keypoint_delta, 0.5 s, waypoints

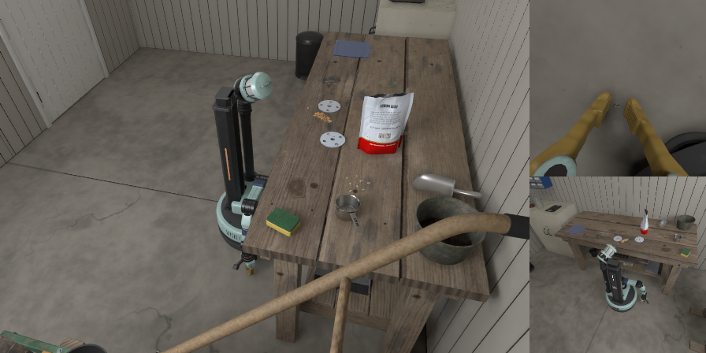R -140 1751 1164, 0 100 1, -47 -1 88, 21. Camera 1771, -2 68 73, 100 3 0

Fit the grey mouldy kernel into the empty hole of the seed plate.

R507499503518501517483501483
